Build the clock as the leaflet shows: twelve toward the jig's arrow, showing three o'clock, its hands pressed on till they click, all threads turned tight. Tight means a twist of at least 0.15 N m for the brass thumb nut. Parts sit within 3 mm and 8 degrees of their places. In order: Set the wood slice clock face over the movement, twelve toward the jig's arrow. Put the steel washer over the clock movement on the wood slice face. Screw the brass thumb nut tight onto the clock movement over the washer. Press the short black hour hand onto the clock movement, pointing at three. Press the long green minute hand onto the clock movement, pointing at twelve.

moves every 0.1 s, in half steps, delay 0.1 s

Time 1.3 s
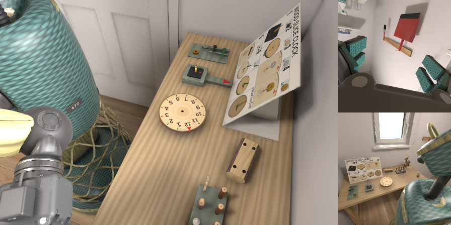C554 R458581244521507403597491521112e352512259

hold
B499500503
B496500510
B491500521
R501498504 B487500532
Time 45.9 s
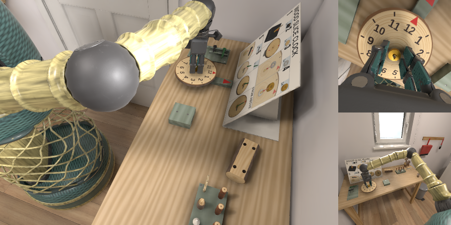C554 R520653424500600501507501400034e470564318

R499500501500448500500
R499500501500484500500
hold
R500498500500500500466
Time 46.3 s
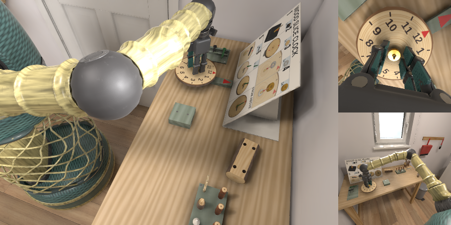C554 R520653424500600501539501408034e471568317

hold
R499500501
hold
R499500501500514500500
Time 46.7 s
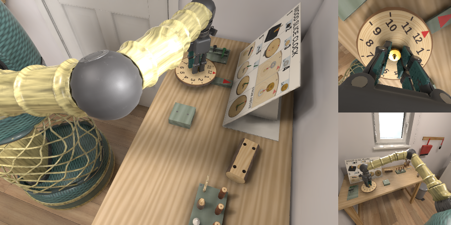C554 R520653424500600501539501408024e471568317

R499500501500552500500e494478511
R499500501500588500500
R499500501499602499500
R500500500500604500500
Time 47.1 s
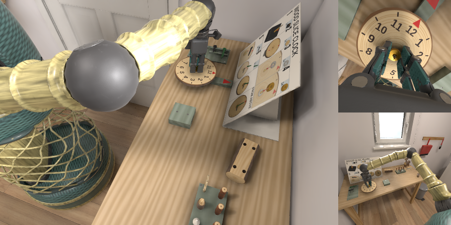C554 R520653424500600501495501400024e470564318

R500500500500604500500
R500500500500604500500
R500500500500604500500
R500500500500604500500e485460525
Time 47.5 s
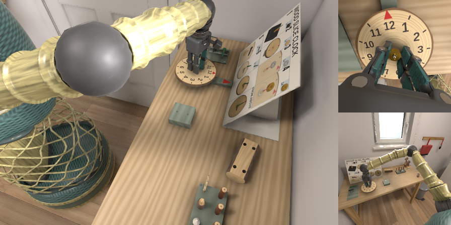C554 R520653424500600501433501425024e468558321

R500500500499604499500
R500500500499604499500
R500500500500604500500
R500500500500604500500
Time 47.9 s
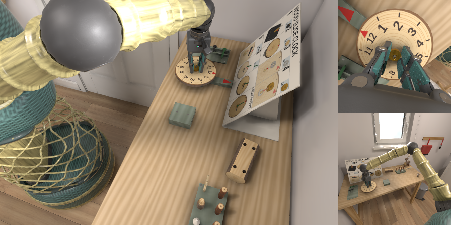C554 R520653424500600500400500494024e465549327

R500500500500604500500e482456539
R500498503500604500500
R501498501499604499500
R500498500499604499500
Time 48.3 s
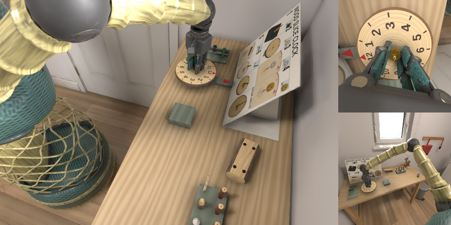C554 R520653424500600501431500573024e461541334

R500498500500604500500e474458551
R500498500500604500500
R499498501499604499500
R500498500499604499500e470460564
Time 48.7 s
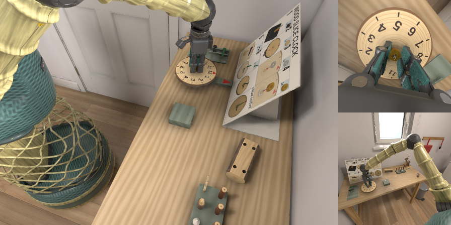C554 R520653424500600501502499600024e455532344

R500498500500604500500
R500498500500594500500
R500498500499566499500e486486529
R500498500499540499500e500500500
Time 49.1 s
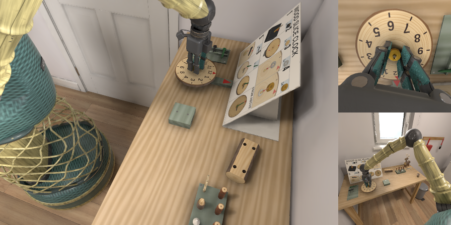C554 R520653424500600501567500574024e449525356

R500498500500528500500e508508485
R500498500500528500500e509510481
R500498500500528500500e509510481
R500498500500528500500e509510481
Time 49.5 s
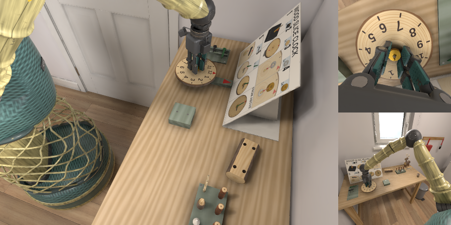C554 R520653424500600500582500557024e450526355

R500498500500528500500e508510482
R500498500500528500500e508510482
R500498500500528500500e509512481
R500498500500526500500e509510483
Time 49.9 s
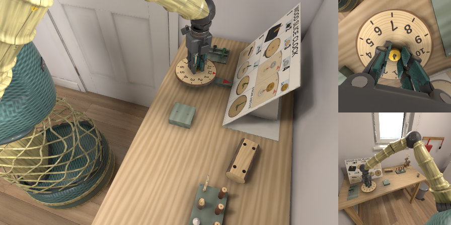C554 R520653424500600500592500539024e452528351

R500498500500520500500
R500498500500512500500
R500498500499508499500
R500498500499510499500
